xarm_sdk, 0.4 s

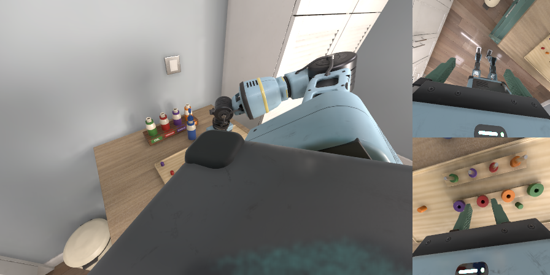R 290 -515 941, 12 -6 -99, -41 -91 0, 44. L 341 132 1274, 0 0 -100, 0 -100 0, 110. Base. Head -60 42. Camera 91 -73 1421, 37 -64 -67, -87 -50 0
right.set_servo_cartesian([290.1, -515.3, 941.1, 179.9, -7.6, -24.3])
right.set_gripper_position(339)
left.set_servo_cartesian([340.7, 131.7, 1274.0, 180.0, 0.0, 0.1])
left.set_gripper_position(850)
base.move(0.0, 0.0, 0.0)
head.move(-60.1, 41.9)

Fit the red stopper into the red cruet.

right.set_servo_cartesian([290.3, -518.8, 922.6, 179.9, -7.6, -24.3])
left.set_servo_cartesian([340.6, 131.8, 1274.0, 180.0, 0.0, 0.1])
base.move(-0.1, -0.2, 0.0)
